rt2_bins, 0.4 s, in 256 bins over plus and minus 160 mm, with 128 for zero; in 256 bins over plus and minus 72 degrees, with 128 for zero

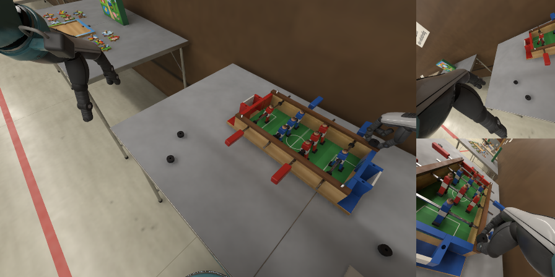R 563 -484 97, -1 0 -100, 85 53 -1, 8, tips 12 31 124, 17 64 125, 6 44 69. L 447 244 319, -3 0 -100, -100 0 3, 96, tips 15 12 123, 21 -106 124, 4 -106 125. Base. Camera 161 6 555, 63 5 -77, 8 -100 0

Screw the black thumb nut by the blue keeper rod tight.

0 128 128 128 128 128 75 255 129 129 128 128 128 128 128 128 125 128 128 128 128 128 128 0 128 128 128 128 128 128 128 128 128 128 128 128
